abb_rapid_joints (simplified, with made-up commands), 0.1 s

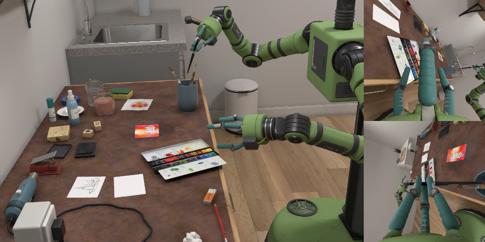R joints 56 36 -20 107 -100 73 23, 566 -100 277, 53 76 -37, 60 -65 -47, 14. L joints -7 55 24 106 102 -44 42, 536 384 149, 86 -48 -20, 11 -22 97, 78. Torso joints 571. Camera 654 1525 683, -1 -92 -40, -100 3 -4
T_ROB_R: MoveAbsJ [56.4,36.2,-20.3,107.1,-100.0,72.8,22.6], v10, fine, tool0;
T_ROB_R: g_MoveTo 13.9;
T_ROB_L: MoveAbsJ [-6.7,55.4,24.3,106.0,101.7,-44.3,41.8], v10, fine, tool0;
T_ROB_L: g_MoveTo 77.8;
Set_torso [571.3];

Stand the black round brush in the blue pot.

T_ROB_R: MoveAbsJ [47.5,38.0,-14.8,114.6,-105.6,65.1,31.9], v400, fine, tool0;
T_ROB_R: g_MoveTo 0.2;
T_ROB_L: MoveAbsJ [-3.3,56.6,20.1,104.0,98.8,-44.3,32.3], v200, fine, tool0;
T_ROB_L: g_MoveTo 78.0;
